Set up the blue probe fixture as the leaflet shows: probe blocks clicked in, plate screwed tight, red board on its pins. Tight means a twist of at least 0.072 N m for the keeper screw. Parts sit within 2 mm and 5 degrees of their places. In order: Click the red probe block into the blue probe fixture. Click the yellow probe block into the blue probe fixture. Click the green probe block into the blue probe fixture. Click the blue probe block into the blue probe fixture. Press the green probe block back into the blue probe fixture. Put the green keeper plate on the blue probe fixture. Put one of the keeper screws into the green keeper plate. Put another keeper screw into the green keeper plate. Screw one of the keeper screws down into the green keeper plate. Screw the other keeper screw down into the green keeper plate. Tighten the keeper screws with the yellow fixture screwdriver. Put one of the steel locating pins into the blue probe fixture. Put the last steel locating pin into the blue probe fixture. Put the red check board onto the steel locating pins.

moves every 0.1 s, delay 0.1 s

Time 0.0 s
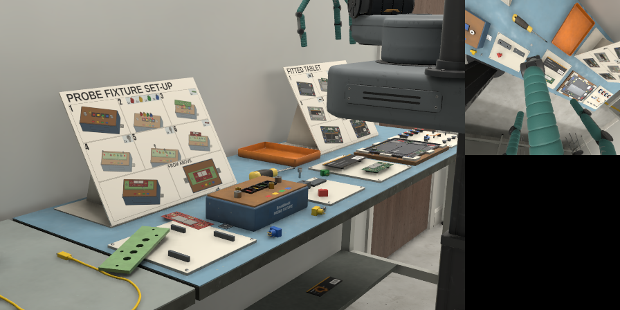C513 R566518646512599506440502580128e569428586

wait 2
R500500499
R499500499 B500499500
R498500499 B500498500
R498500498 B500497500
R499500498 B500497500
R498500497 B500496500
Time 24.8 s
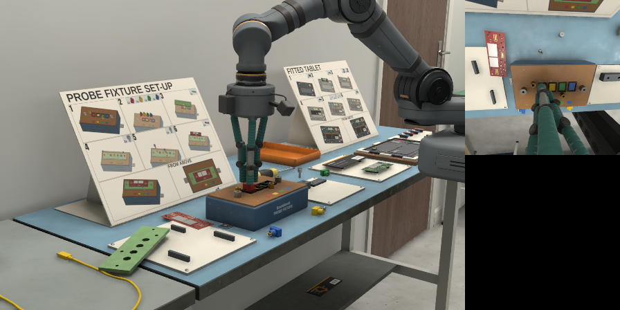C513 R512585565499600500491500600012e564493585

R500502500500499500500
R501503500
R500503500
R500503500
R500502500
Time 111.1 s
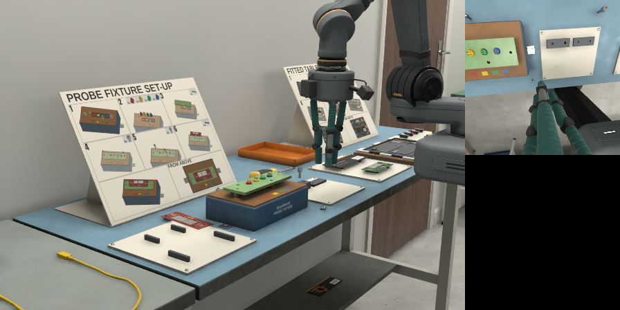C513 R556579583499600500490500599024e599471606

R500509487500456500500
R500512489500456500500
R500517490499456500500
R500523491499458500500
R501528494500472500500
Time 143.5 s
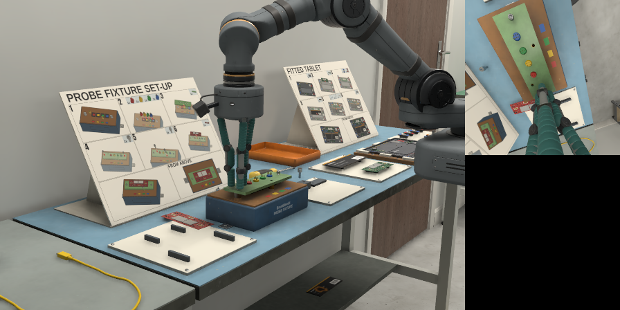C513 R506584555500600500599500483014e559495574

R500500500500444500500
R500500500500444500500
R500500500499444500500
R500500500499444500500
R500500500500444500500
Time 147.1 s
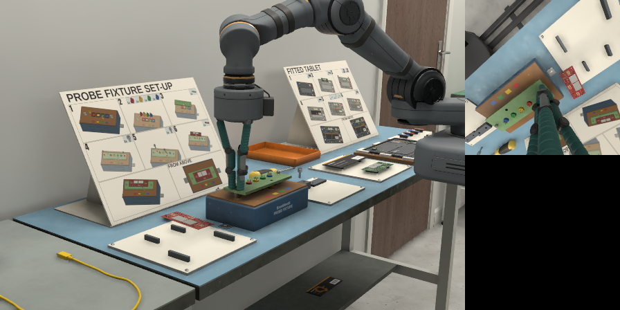C513 R506586555500600500440500420008e558499580

R501499501500556499500
R501499502500556499500
R501499502501556499500
R501499502501557500500
R501499501501557500500
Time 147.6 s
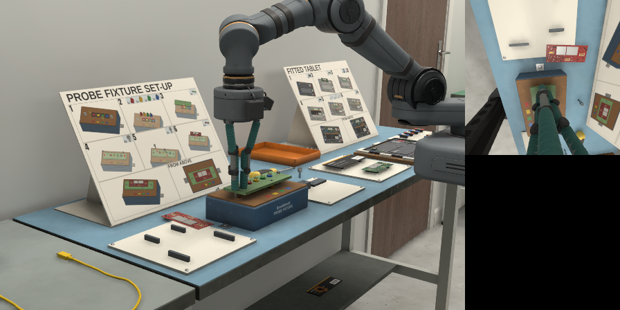C513 R506586555500600500400500510008e558498579

R501499502500557500500
R501499502500556500500
R501499502500556499500
R501499501501557499500
R501499501501557500500
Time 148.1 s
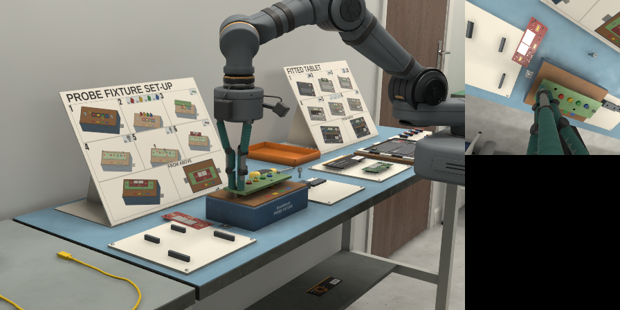C513 R506586555500600500459501591008e558497578

R501499501501556500500
R501499502500556500500
R501499502500557500500
R501499502501557500500
R501499501501556500500
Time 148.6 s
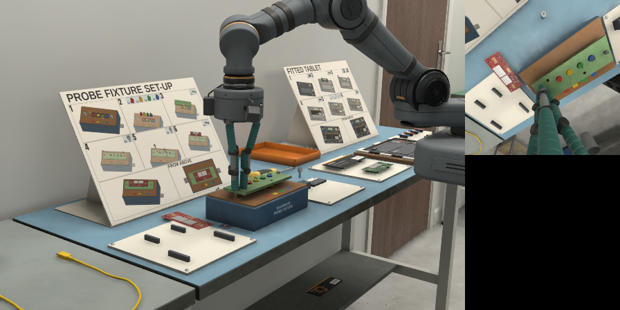C513 R506586555500600500558500581008e558496577

R501499501501556500500
R500499501500556500500
R500499501500557500500
R500499501501557500500
R500499501501556499500
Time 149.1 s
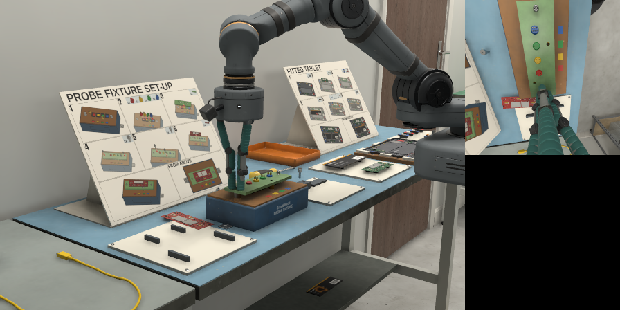C513 R506586555500600500599500490008e559495575

R500499501501556500500
R500499501501556500500
R500499501500555500500e503499493
R500499501500543500500
R500499501501521500500
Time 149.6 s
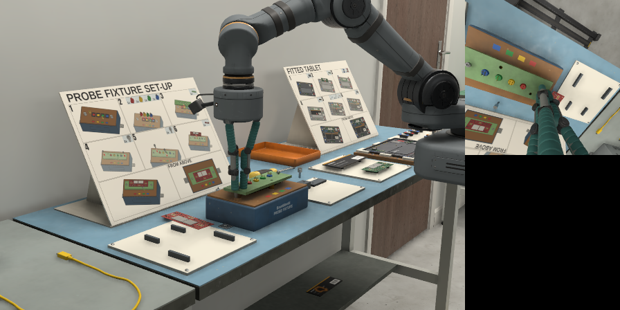C513 R506586555500600499543499410008e559495572

hold
hold
R500499501500500500510
R500499501500500500506
hold
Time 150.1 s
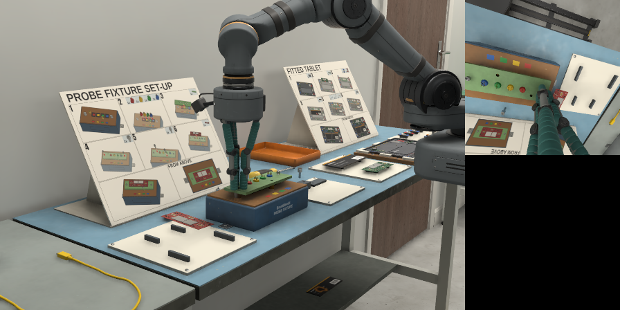C513 R506585555500600500533500406011e560495571

hold
R501500499
R501498500
R500497500500496500500
R500498500500477500500
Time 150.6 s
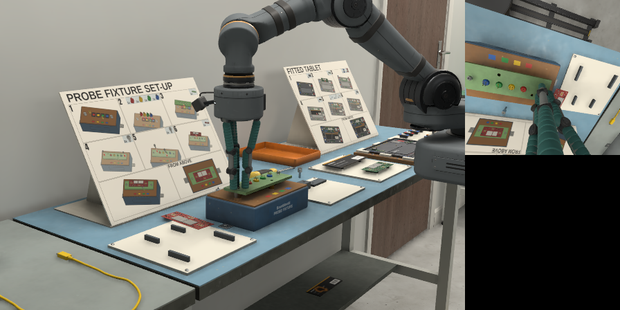C513 R506585555500600500534500406014e560495572

R500499500500456500500
R500500500500446500500
R500500500499444500500
R500500500499444500500
R500500500499444500500
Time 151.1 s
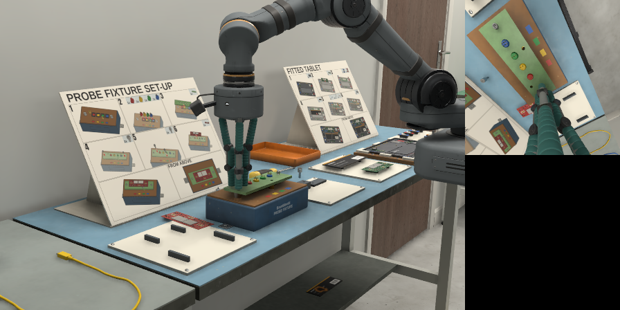C513 R506585555500600500593500464014e559495573

R500500500500444500500
R500500500500444500500
R500500500499444500500
R500500500499444500500
R500500500499444500500
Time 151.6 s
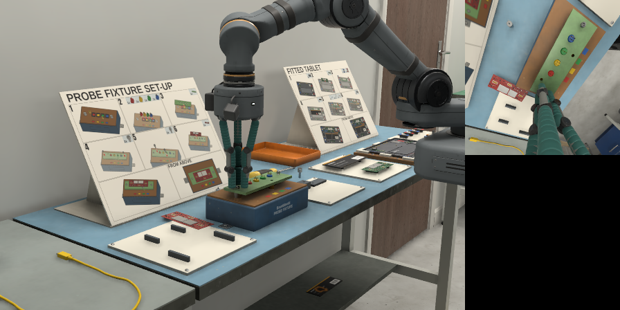C513 R506584555500600500578500563014e559495575

R500500500500444500500
R500500500500445500500
R500500500500445499500
R500500501500444499500
R500501500499444500500
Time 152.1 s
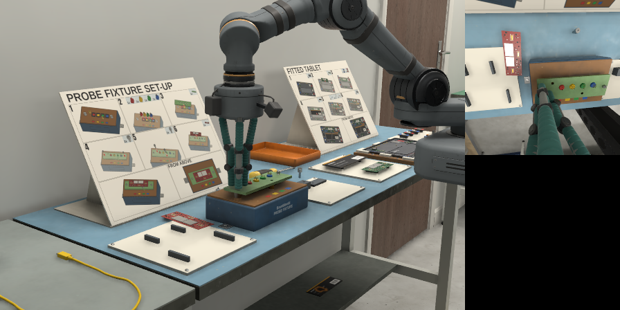C513 R506584555500600501485500599014e558496577

R500500500499444500500
R500500500500444500500
R500500500500444500500
R500500500500444500500
R500500500500444500500
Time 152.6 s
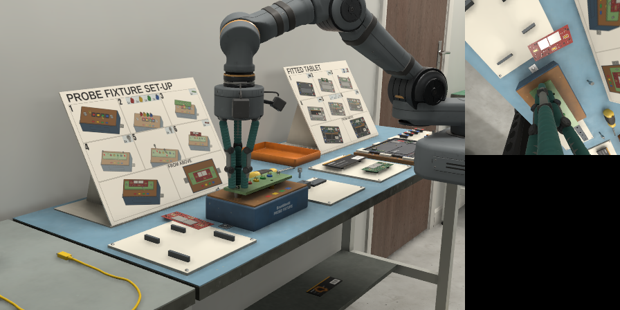C513 R506585555500600500407500536014e558497578

R501500499500444499500
R500500500500444499500
R500500500499444500500
R500500500499444500500
R500500501500448500500
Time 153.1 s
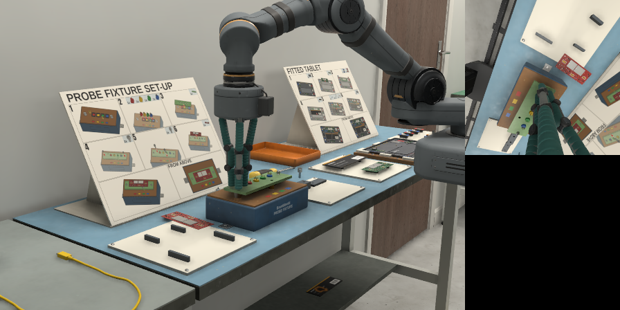C513 R506584555500600500422500437014e558498579

R500502500500468500500
R500503499500489500500
R500502500
R500501500500500500500
hold
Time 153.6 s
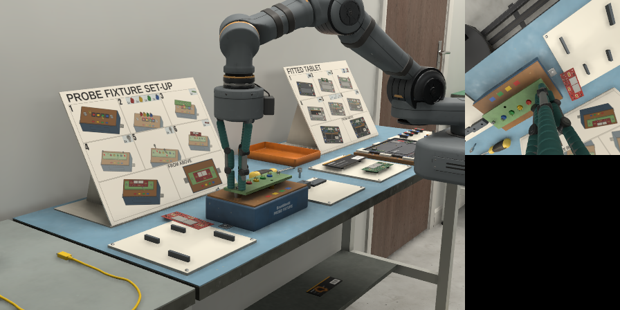C513 R506585555500600500453500412014e558499580

hold
R500500500500500500486
hold
hold
hold
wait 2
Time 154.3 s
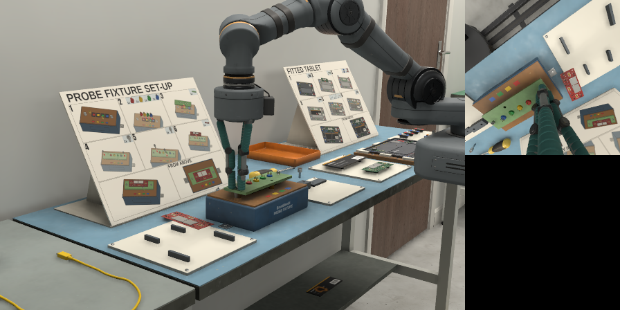C513 R506585555500600500453500412010e558499580

hold
hold
hold
hold
R501499501500504500500
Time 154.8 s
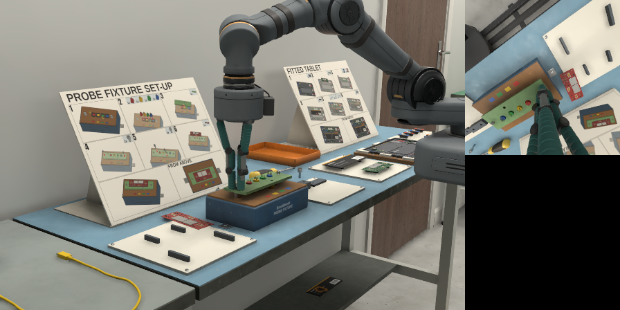C513 R506586555500600500453500412008e558499580

R501499501500524500500
R501499501500544500500
R501499501501554499500
R501499501501557499500
R501499501501557500500
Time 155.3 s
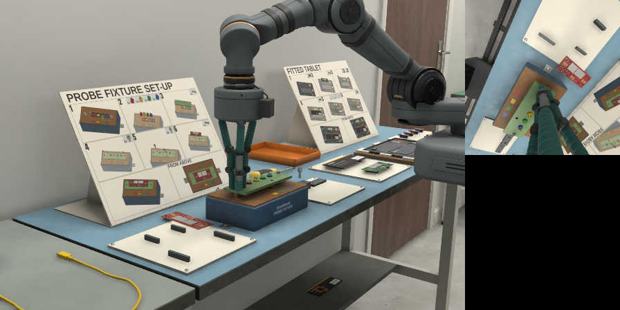C513 R506586555500600500414500449008e558498579

R501499502500556500500
R501499502500556500500
R501499502500557500500
R501499502501557500500
R501499501501557499500
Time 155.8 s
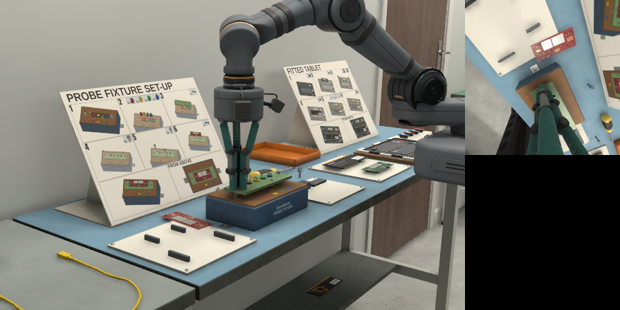C513 R506586555500600500413500549008e558497579

R501499502501557499500
R501499502500556500500
R501499502500556500500
R501499502501557500500
R501499501501557499500
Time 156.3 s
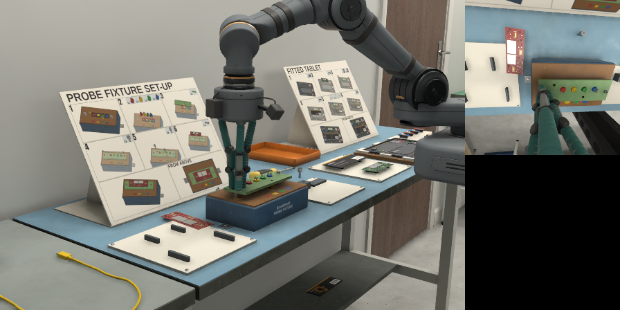C513 R506586555500600499499501600008e558496577

R501499501501557500500
R501499502501557500500
R501499502501556500500
R500499502500556500500
R500499501500557500500
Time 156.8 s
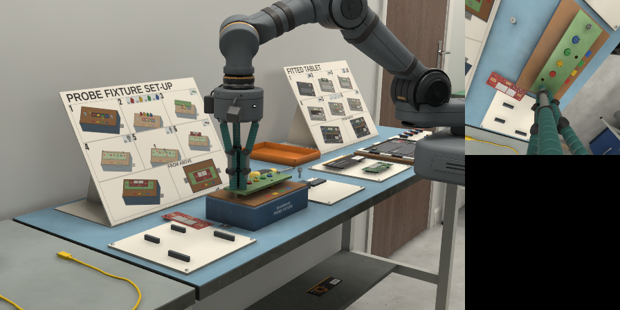C513 R506586555500600500586500551008e558496576

R500499501501557500500
R500499501501557500500
R500499501501556500500
R500499501500556500500
R500499501500556500500
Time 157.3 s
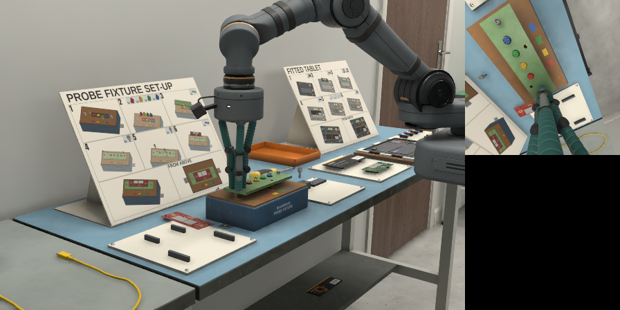C513 R506586555500600500587500450008e559495574

R500499501500552499500
R500499501500533499500
hold
R500499501500502500500
hold
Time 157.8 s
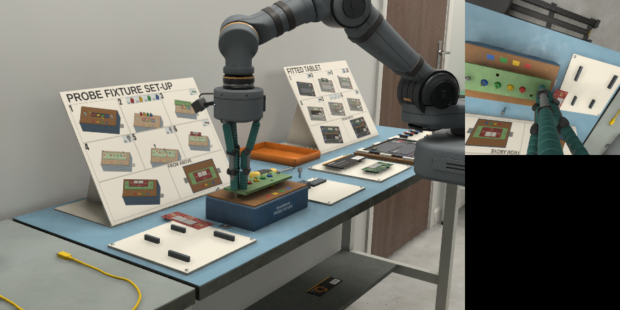C513 R506586555500600500533500406008e559495572

hold
R500499501500500500510
R500499501500500500506
hold
hold
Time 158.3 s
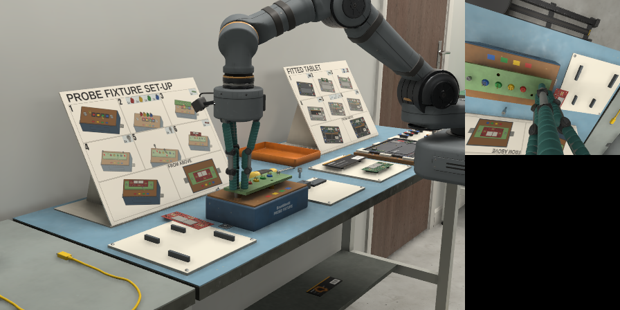C513 R506585555500600500533500406014e559495572

hold
R501498500
R501497500500496500500
R500498500500477500500
R500499500500456500500
R500500500500446500500
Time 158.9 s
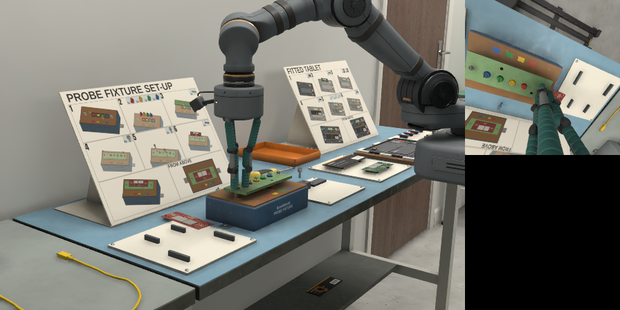C513 R506585555500600500554500416014e560495573

R500500500500444500500
R500500500499444500500
R500500500499445500500
R500500500499445500500
R500500500500445500500
